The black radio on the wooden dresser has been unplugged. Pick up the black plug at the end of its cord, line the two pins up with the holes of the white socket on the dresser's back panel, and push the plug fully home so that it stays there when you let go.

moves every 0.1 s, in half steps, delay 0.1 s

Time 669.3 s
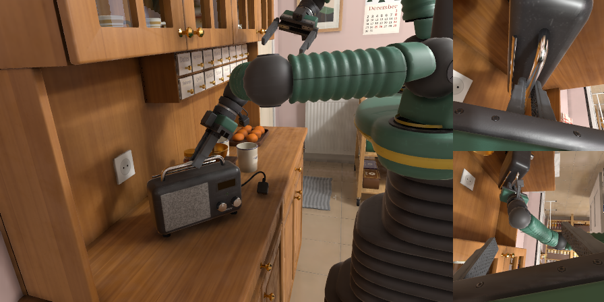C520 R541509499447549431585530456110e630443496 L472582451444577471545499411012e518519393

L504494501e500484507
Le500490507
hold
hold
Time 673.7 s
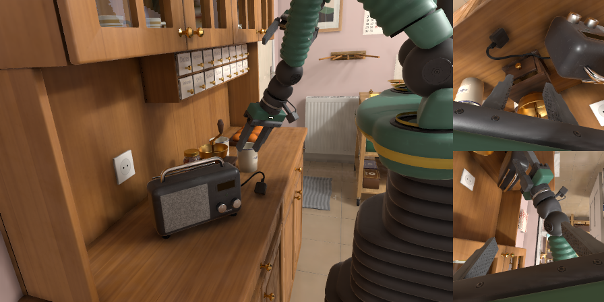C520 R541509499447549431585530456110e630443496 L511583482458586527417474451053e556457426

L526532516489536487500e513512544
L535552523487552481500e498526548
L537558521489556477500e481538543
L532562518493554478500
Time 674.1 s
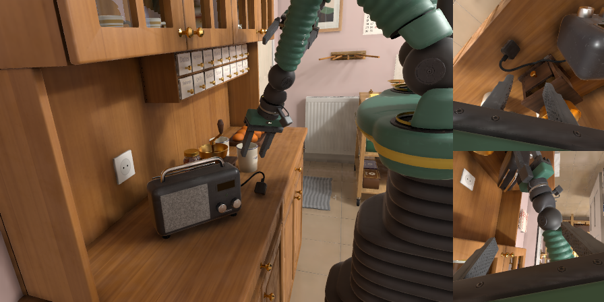C520 R542509499447549431585530456110e630443496 L516591485474592530405481477053e560459434

L526562516501554478500
L520562514504546481500
L513556509507536483500
L510544507506526487500
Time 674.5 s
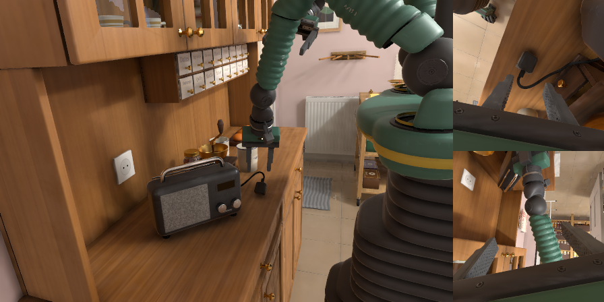C520 R541509499447549431585530456110e630443496 L521605489500594534401495512053e549470437

L505530503506516492500
L503516502505508496500
hold
L503498500
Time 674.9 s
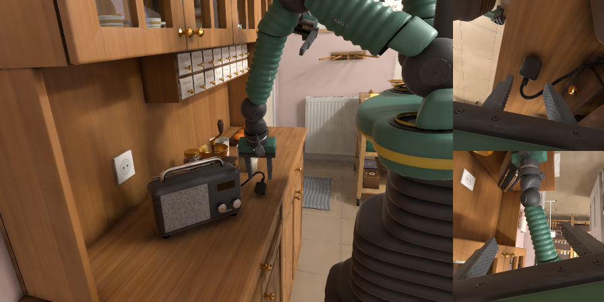C520 R541509499447549431585530456110e630443496 L522611490509593537403500523053e540478436

hold
hold
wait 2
L500498497
hold
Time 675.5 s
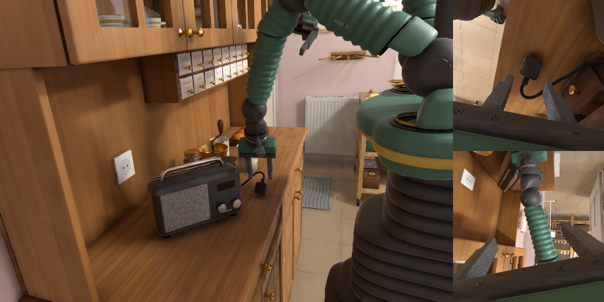C520 R541509499447549431585530456110e630443496 L522611490509593537403500523053e540479436

L501498496
hold
hold
hold
L501504498500500500504
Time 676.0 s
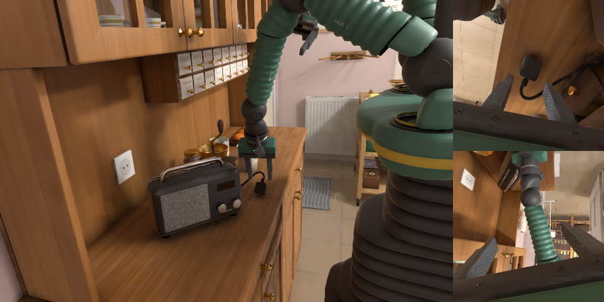C520 R541509499447549431585530456110e630443496 L522611490509593537403500523053e540479436

L501512498
L501524498500502500500
L501534498e486532512
L502542497498502499500e485536514
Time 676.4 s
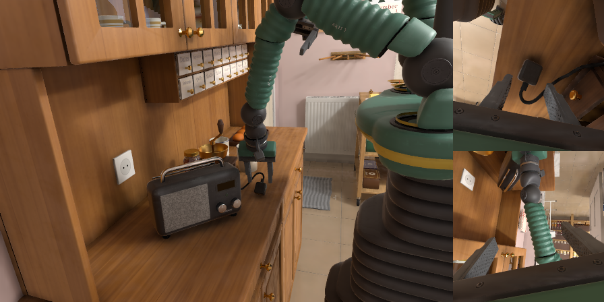C520 R542509499447549431585530456110e630443496 L522615490509593537403500524057e538481436

L502540497
L502532497
L500520497
L500508497
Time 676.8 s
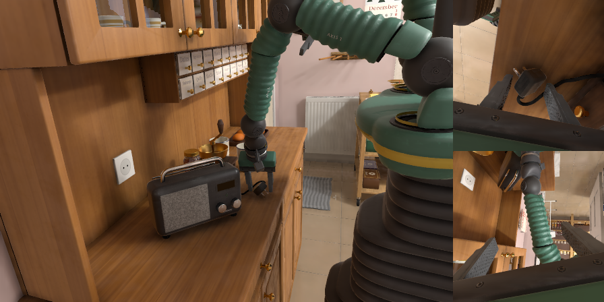C520 R541509499447549431585530456110e630443496 L522623490510593536403501524057e535488437

hold
hold
L501496498499500502460
L501496498500500500460
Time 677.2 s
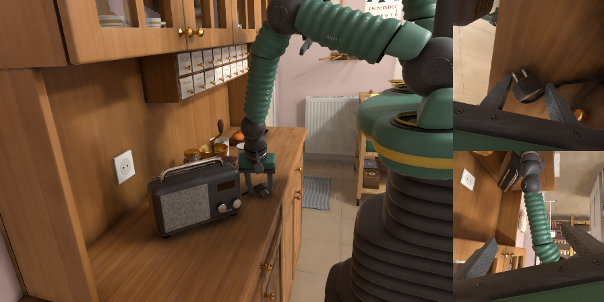C520 R541509499447549431585530456110e630442496 L522624489510593536403501524056e534489437

L503496500502500501460
L501498498502500501490
L500498497500500500490
L500498497500500500490
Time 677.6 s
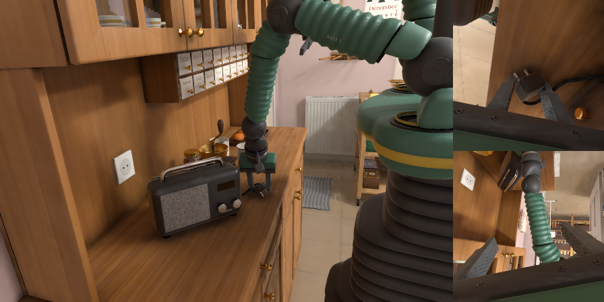C520 R542509499447549431585530456110e630442496 L522624490509593536403500524044e534489437

hold
hold
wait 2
L501498498503498507500
L501496498504496515500
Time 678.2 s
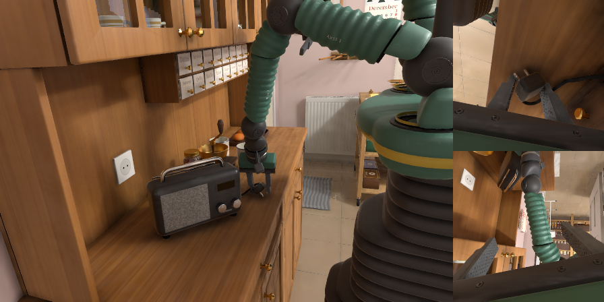C520 R542509499447549431585530456110e630443496 L522624490509593536403500524044e534489437

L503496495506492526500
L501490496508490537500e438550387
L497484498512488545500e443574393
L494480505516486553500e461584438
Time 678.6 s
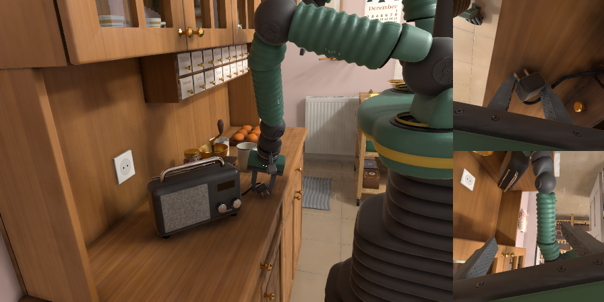C520 R542509499447549431585530456110e630443496 L522623489487591540404478519044e525493421

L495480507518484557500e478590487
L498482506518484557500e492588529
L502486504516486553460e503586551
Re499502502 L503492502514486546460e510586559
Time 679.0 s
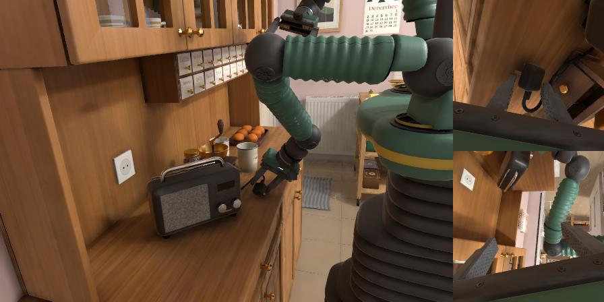C520 R541509498447549431585530456110e630443496 L521619490450573547419442504045e520510416

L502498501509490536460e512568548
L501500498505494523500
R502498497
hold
